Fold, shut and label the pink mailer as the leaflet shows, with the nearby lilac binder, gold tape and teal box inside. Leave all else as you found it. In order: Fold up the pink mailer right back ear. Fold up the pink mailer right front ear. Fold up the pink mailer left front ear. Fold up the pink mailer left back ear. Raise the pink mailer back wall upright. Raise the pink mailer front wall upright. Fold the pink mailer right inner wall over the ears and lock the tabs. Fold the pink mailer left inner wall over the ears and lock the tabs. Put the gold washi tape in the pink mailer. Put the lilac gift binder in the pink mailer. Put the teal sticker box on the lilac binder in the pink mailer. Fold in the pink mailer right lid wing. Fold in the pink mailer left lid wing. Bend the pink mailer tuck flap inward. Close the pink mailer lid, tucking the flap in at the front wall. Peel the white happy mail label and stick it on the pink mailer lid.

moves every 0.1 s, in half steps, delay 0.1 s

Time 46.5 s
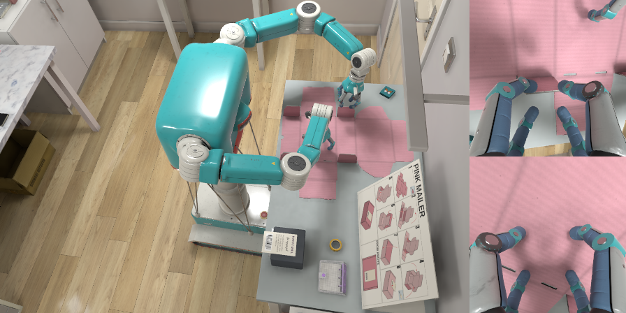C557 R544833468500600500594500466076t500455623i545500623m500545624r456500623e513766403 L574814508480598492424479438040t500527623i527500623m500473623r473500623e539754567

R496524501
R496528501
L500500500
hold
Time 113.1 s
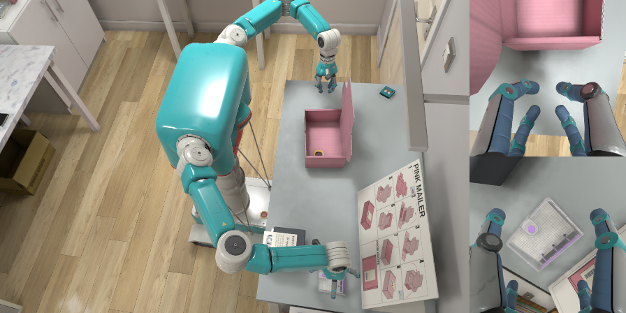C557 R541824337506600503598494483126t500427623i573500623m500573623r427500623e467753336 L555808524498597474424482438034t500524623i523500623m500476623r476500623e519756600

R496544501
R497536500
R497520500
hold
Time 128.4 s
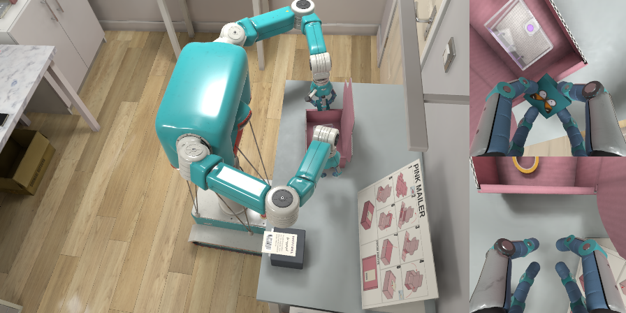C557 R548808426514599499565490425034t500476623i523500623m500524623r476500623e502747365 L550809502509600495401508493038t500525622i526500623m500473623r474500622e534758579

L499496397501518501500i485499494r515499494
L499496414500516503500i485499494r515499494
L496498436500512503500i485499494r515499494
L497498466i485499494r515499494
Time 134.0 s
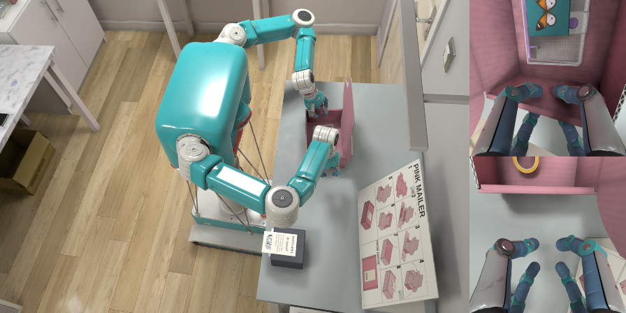C557 R548808426514599499565490425034t500476623i523500623m500524623r476500623e502747365 L550823503537593497429527435020t500517623i516500623m500484624r484500624e533769577

Lt500495500i495500500m500506500r506500500
Lt500494499i499500499m500500499r501500499
Lt500495497i492500496m500508496r508500496
Lt500487493i481500489m500520488r520500488
Lt500481487i471500480m500530479r530500479
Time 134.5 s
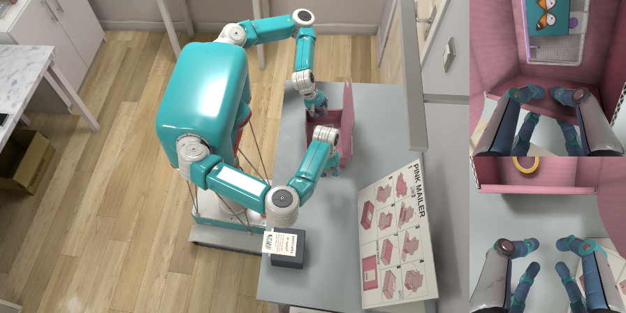C557 R548808426514599499565490425034t500476623i523500623m500524623r476500623e502747365 L550823504537593498429527435014t500514623i514500623m500486623r486500623e533769577

Lt500480486i470500478m500531477r531500477
Lt500486491i478500486m500523485r523500485
R496496501503500500500t500496500i505500500m500504500r496500500 Lt500487492i479500487m500522486r522500486
R486494503516500501500t500488500i513500500m500513500r487500500
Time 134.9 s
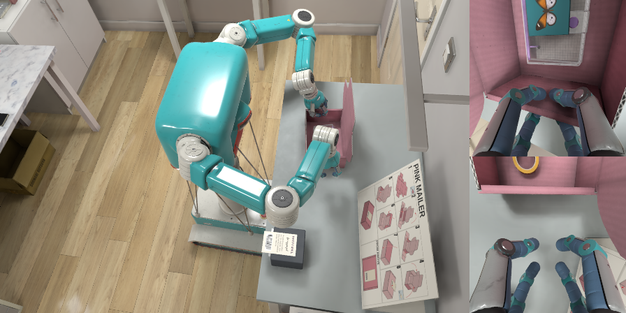C557 R548808426514599499565490425034t500476623i523500623m500524623r476500623e502747365 L550823503537593498429527435011t500512622i512500622m500488623r488500623e533769577

R477492503530498502500t500485500i516500500m500516500r484500500
R493492496537498500500
R517494492537500500500m500507500r493500500
R534496489535500502500
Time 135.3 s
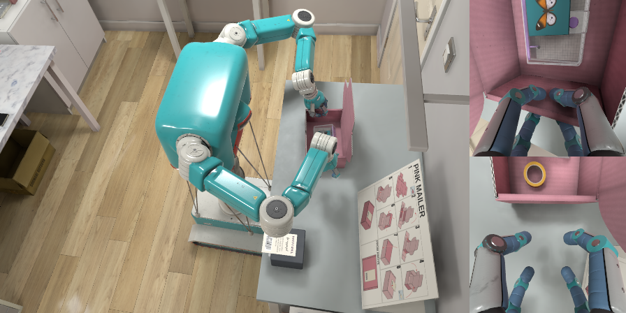C557 R546807426513598517566504425062t500462623i537500623m500537623r462500623e497750358 L550823503537593498429527435011t500512622i512500622m500488623r488500623e533769577

R541498487537500500500
R541498487538500502500 L497496508500502500500
R541498485538498502500 L497496517500504500500
R541496487537498500500 L497496523500504500500
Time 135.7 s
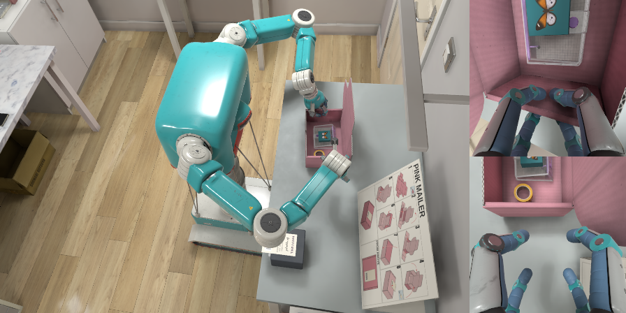C557 R555807424512588546566528430066t500460623i540500623m500540623r460500623e492759353 L550823504537593497428527436011t500512622i512500622m500488623r488500623e532768579

R542498489537500500500 L498498521500504500500t500486492i478499486m500524485r523499485
R541498493535500502500 L499502513m500522486r522499486
R541498496537500500500 L500506506r522499486
R542496500537500500500 L499508501r522499486
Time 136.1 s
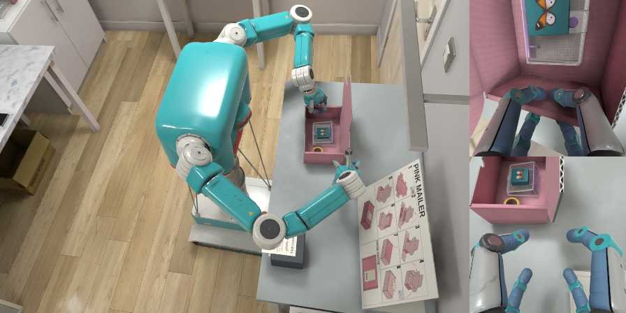C557 R564807422511572569566546441066t500460623i540500623m500540623r460500623e492769356 L550823508537593496427527437011t500512622i512500622m500488623r488500623e531768582

R542496503535498502500 L499510501t500485491i476499484m500525484r524499484
R542496511533498502500 L499512501499500501500t500483490i474499482m500527481r527499481
R538496521528500500500 Lt500481488i471499479m500530478r529499478
R525498537518500499500 Li471499479r529499478
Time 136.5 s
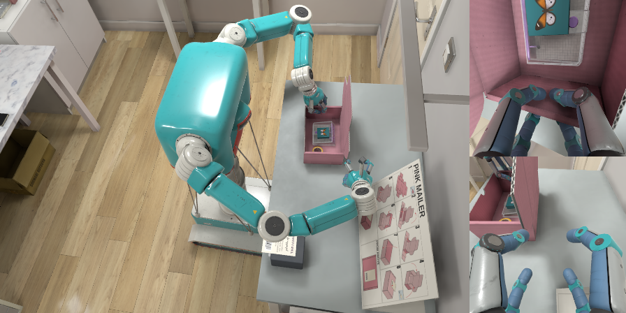C557 R572806423509554583566559454066t500460623i540500623m500540623r460500623e496774363 L550823508538592496427527437011t500512622i512500622m500488623r488500623e531768582

R513498544 Li471499479r529499478
R506496531 Li471499479r529499478
hold
hold
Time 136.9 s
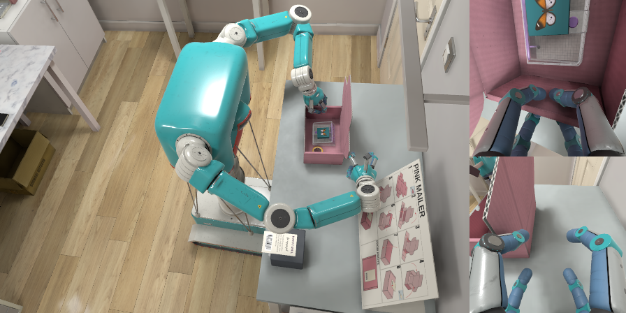C557 R575806431509547588567562459066t500460623i540500623m500540623r460500623e499777370 L550823508538592496427527437011t500512622i512500622m500488623r488500622e531768582

R500498500
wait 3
R503500500
hold
Li471499478r529499478
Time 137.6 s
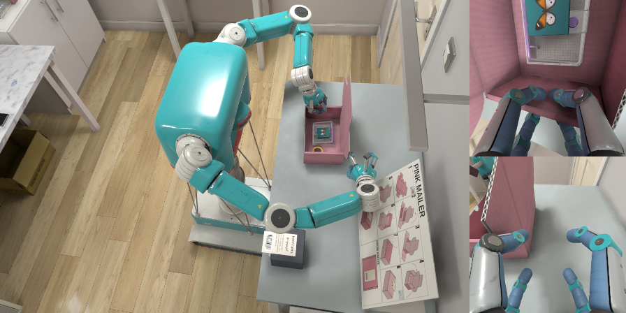C557 R575806431510547588567562459066t500460623i540500623m500540623r460500623e499777370 L550823508538592496427527437011t500512622i512500622m500488623r488500622e531768582

Li471499478r529499478
Li471499478r529499478
R490500501 Li471499478r529499478
R477502503 Li471499478r529499478
R466504503 Li471499478r529499478
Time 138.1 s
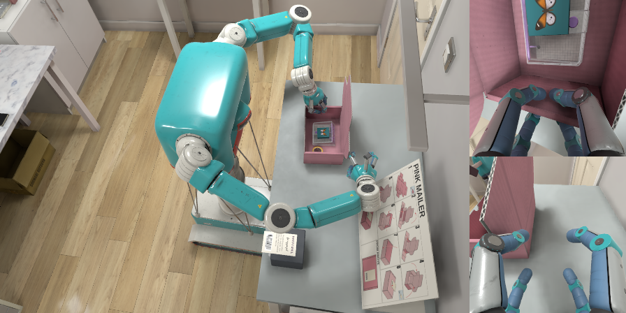C557 R575806431510547588567562459066t500460623i540500623m500540623r460500623e499777369 L550823508538592496427527437011t500512622i512500622m500488623r488500622e531768582

R463502503 Li471499478r529498478
R463500506 Li471498478r529498478
R463498506501498501500t500499500 Li471498478r529498478
R463498508503498500500 Li471498478r529498478
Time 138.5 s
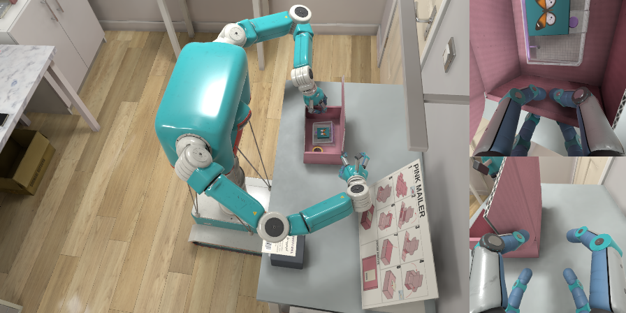C557 R568807432510547587567562459066t500461623i540500623m500540623r460500623e493779363 L550823508538592496427527437011t500512622i512500622m500488623r488500622e531768582

R465496510504500499500t500498500 Li471498478r529498478
R466498517506500500500t500497500 Li471498478r529498478
R470498521506500500500 Li471498478r529498478
R480500531508500500500t500495500 Lt500482489i471498479r529498478
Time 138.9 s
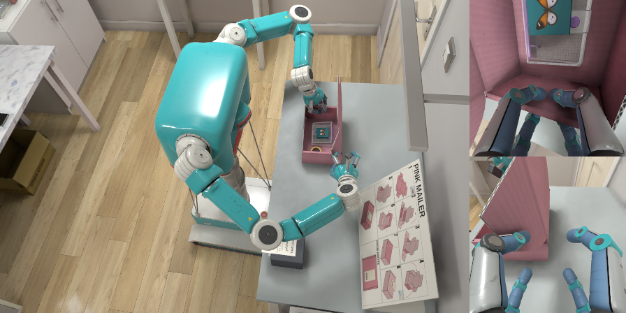C557 R560807434510545589567563461064t500463623i540500623m500540623r460500623e488782358 L550823508538592495426527438010t500512622i512500622m500488623r488500623e531768582

R494498537510498499500 Li471498479r529498478
R510500541510498499500t500495501 Li471498479r529498478
R521500544510500499500 Li471498479r529498478
R527500544507502499500 Li471498479r529498478
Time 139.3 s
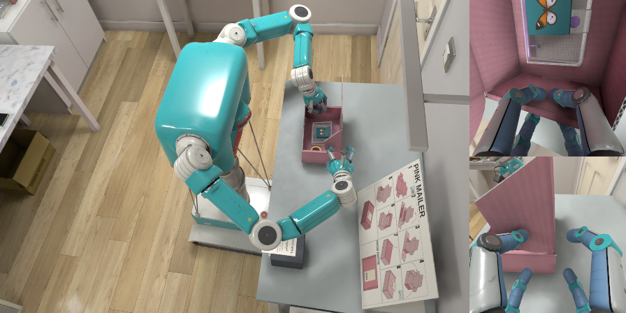C557 R559807442509538592567566466068t500459623i540500623m500540623r460500623e490786363 L550823508538592495426527438010t500512622i512500622m500488623r488500623e530768582

R527500544506502500500 Li471498479r529498478
R522498537504500499500t500508500i492500500m500492500r508500500 Li471498479r529498478
R513496521501500499500t500512500i488500500m500488500r512500500 Li471498479r529498478
Rt500512500i488500500m500488500r512500500 Li471498478r529498478
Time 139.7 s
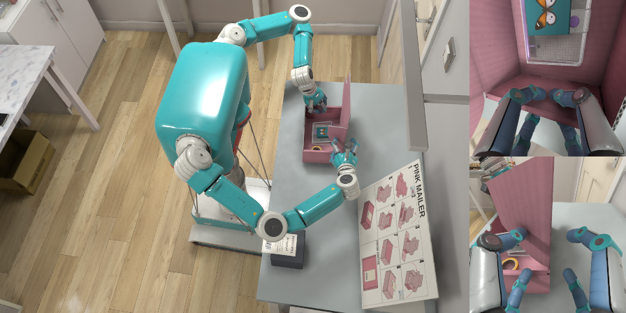C557 R564807449509534594568567469063t500460624i537500623m500537623r463500623e493787369 L550823508538592495427527438010t500512622i512500622m500488623r488500622e530768582

R503498506t500513500i488500500m500488500r512500500 Li471498478r529498478
R503496506t500513500i488500500m500488500r512500500 Li471498478r529498478
R503496506t500513499i488500500m500488500r512500500 Li471498478r529498478
R501496504t500506499i497500499m500496499r504500499 Li471498478r529498478
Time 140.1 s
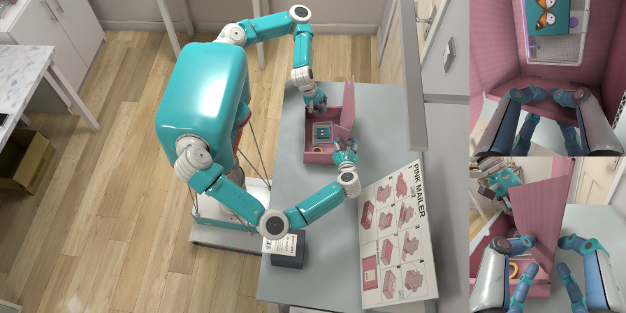C557 R564806450509534594568566469038t500473624i525500623m500524623r475500623e494787369 L550823508538592496427527437010t500512622i512500622m500488623r488500622e531768582

R500498506t500510495i487500493m500488493r512500493 Li471498478r529498478
R500496506t500516490i476500485m500478486r521500486 Li471497478r529497478
R500496506t500514492i479500488m500481489r518500489 Li471497478r529497478
Rt500510494i484500491m500484491r512500493 Li471497478r529497478
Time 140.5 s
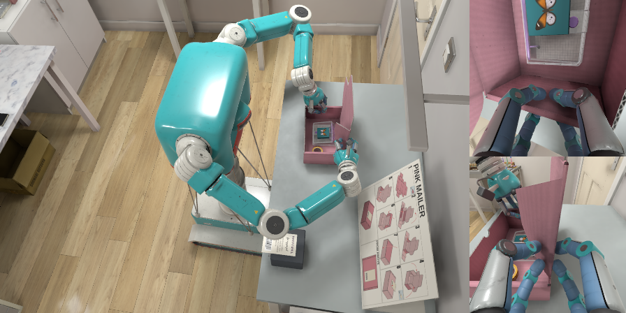C557 R564806451510534593568566469018t500483621i515500620m500514620r489500618e494787369 L550823508538592496427527437010t500512622i512500622m500488623r488500622e531768582

R500494503t500503499i491500495m500490494r510500495 Li471497478r529497478
R500494503t500501500i493500497m500492496r508500496 Li471497478r529497478
R499494504 Li471497478r529497478
R499494504 Li471497478r529497478
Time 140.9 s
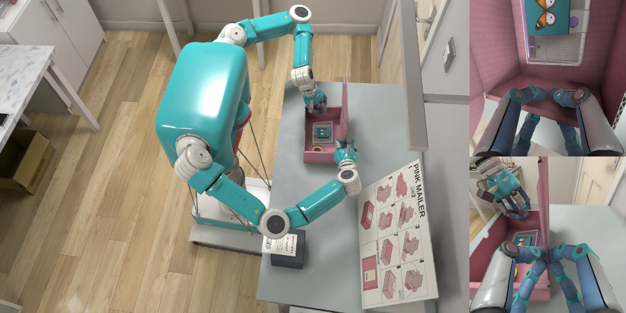C557 R564806452510534593568566468008t500489617i509500617m500510618r490500618e494787369 L550823508538592496427527437010t500512622i512500622m500488623r488500622e531768582

R500496506m500492495 Li471497478r529497478
R500496506 Li471497478r529497478
R500496506t500504498i491500494m500490493r511500493 Li471497478r529497478
R503494508t500506496i488500492m500487491r514500491 Li471497478r529497478
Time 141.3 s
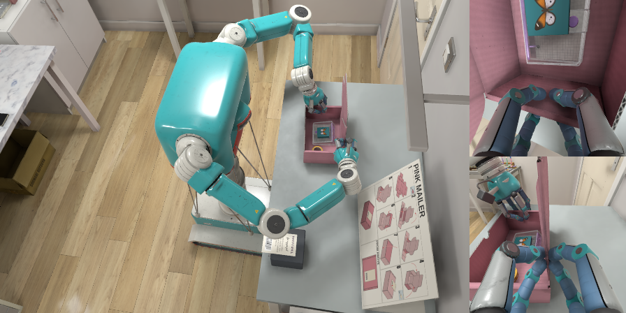C557 R564805452510534593568566468008t500488618i509500617m500510618r490500618e494786369 L550823508538592496427527437010t500512622i512500622m500488623r488500622e531768582

R507488513t500507495i486500490m500485489r516500489 Li471497478r529497478
R507488513t500505497i488500492m500487492r513500492 Li471497478r529497478
R501492507t500497502i499500499m500498499r502500499 L499510499i471497478r529497478
R496496501t500487505i513500504m500512504r489500504 Li471497478r529497478
